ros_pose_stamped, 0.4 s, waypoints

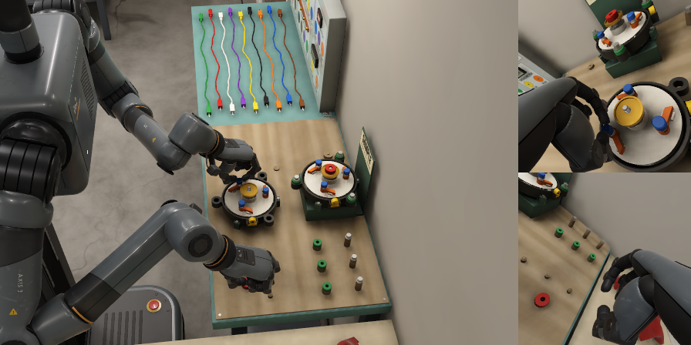R 428 -279 117, 0 0 -100, 100 1 0, 9, tips 17 28 108, 26 64 109, 6 44 75, -13 40 67. L 429 49 58, 1 -1 -100, -90 -43 0, 2, tips 14 -33 108, 25 -56 109, 6 -45 65, -13 -42 58. Base. Camera 367 -922 1148, 7 67 -74, 99 -10 1
right_pose: {position: {x: 0.4276, y: -0.2788, z: 0.1174}, orientation: {x: 0.703, y: 0.711, z: -0.002, w: 0.001}}
right_gripper: {position: 0.0092}
right_thumb: {thumb_x: 0.0173, thumb_y: 0.0283, thumb_z: 0.1077}
right_index: {index_x: 0.0255, index_y: 0.0640, index_z: 0.1090}
right_middle: {middle_x: 0.0056, middle_y: 0.0440, middle_z: 0.0746}
right_ring: {ring_x: -0.0131, ring_y: 0.0404, ring_z: 0.0666}
left_pose: {position: {x: 0.4289, y: 0.0492, z: 0.0581}, orientation: {x: 0.846, y: -0.534, z: 0.005, w: 0.002}}
left_gripper: {position: 0.0016}
left_thumb: {thumb_x: 0.0141, thumb_y: -0.0325, thumb_z: 0.1081}
left_index: {index_x: 0.0248, index_y: -0.0562, index_z: 0.1093}
left_middle: {middle_x: 0.0056, middle_y: -0.0451, middle_z: 0.0650}
left_ring: {ring_x: -0.0135, ring_y: -0.0423, ring_z: 0.0584}
base: {forward: 0.0000, left: 0.0000, turn_left: 0.000}

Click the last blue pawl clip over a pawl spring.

right_pose: {position: {x: 0.4288, y: -0.2788, z: 0.1168}, orientation: {x: 0.703, y: 0.711, z: -0.002, w: 0.000}}
right_gripper: {position: 0.0090}
right_thumb: {thumb_x: 0.0165, thumb_y: 0.0284, thumb_z: 0.1077}
right_index: {index_x: 0.0253, index_y: 0.0641, index_z: 0.1091}
right_middle: {middle_x: 0.0056, middle_y: 0.0441, middle_z: 0.0748}
right_ring: {ring_x: -0.0131, ring_y: 0.0404, ring_z: 0.0667}
left_pose: {position: {x: 0.4278, y: 0.0502, z: 0.0414}, orientation: {x: 0.846, y: -0.534, z: 0.000, w: 0.002}}
left_gripper: {position: 0.0000}
left_thumb: {thumb_x: 0.0218, thumb_y: -0.0616, thumb_z: 0.0890}
left_index: {index_x: 0.0228, index_y: -0.0312, index_z: 0.0887}
left_middle: {middle_x: 0.0056, middle_y: -0.0450, middle_z: 0.0650}
left_ring: {ring_x: -0.0135, ring_y: -0.0423, ring_z: 0.0578}
